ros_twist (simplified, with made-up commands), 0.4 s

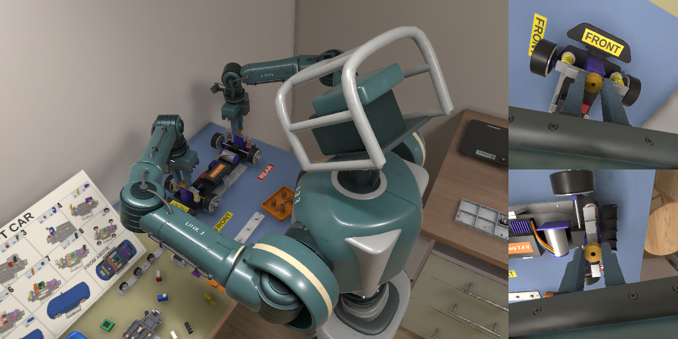R 560 -264 134, -1 0 -100, 21 -98 0, 22. L 539 22 133, 0 -1 -100, 97 25 0, 22. Base. Camera -125 494 938, 45 -55 -70, -80 -60 -4

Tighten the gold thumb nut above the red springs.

right_twist: {linear: {x: 0.001, y: 0.001, z: 0.000}, angular: {x: -0.02, y: 0.00, z: -2.25}}
right_gripper: {position: 0.000}
left_twist: {linear: {x: 0.000, y: -0.001, z: -0.001}, angular: {x: 0.01, y: -0.01, z: -2.26}}
left_gripper: {position: 0.000}
cmd_vel: {linear: {x: 0.000, y: 0.000}, angular: {z: 0.000}}
